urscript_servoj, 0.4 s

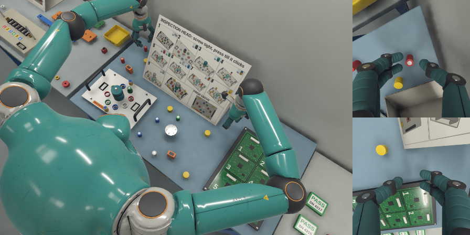R joints 74 65 -61 100 88 -91 59, 470 -255 99, 0 0 -100, 99 -15 0, 30, tips 0 -24 145, 12 23 147, -12 23 147. L joints 86 46 -82 44 -82 80 -14, 615 318 54, 0 0 -100, 88 -47 0, 29, tips 0 23 145, 12 -22 146, -12 -23 146. Torso joints 486. Base. Camera 36 -278 897, 36 24 -90, 59 -81 2
servoj([1.2912, 1.1294, -1.0587, 1.7411, 1.5286, -1.5870, 1.0267]) # right
rq_move(195) # right
set_thumb([0.000, -0.024, 0.145]) # right
set_index([0.012, 0.023, 0.147]) # right
set_middle([-0.012, 0.023, 0.147]) # right
servoj([1.5075, 0.8001, -1.4332, 0.7598, -1.4245, 1.4041, -0.2389]) # left
rq_move(197) # left
set_thumb([0.000, 0.023, 0.145]) # left
set_index([0.012, -0.022, 0.146]) # left
set_middle([-0.012, -0.023, 0.146]) # left
set_torso([0.486])
set_base([0.000, 0.000, 0.0000])

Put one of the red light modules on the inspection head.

set_thumb([0.000, -0.023, 0.145]) # right
set_middle([-0.012, 0.023, 0.146]) # right
servoj([1.5030, 0.8169, -1.4369, 0.8233, -1.4330, 1.3905, -0.1945]) # left
rq_move(196) # left
set_thumb([0.000, 0.024, 0.146]) # left
set_base([0.000, 0.000, -0.0001])
